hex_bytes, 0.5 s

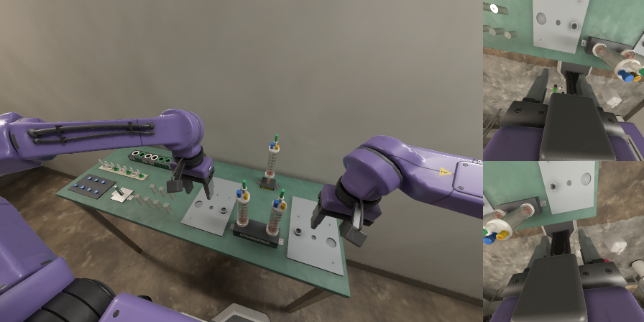R 215 387 183, 0 100 0, 96 0 -29, 57. L -123 387 288, 0 100 1, 96 0 -29, 57. Base. Camera 645, 0 68 73, 100 0 0

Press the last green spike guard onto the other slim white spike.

6B49C57848008008000076B463C7847F77F87FB000800800800
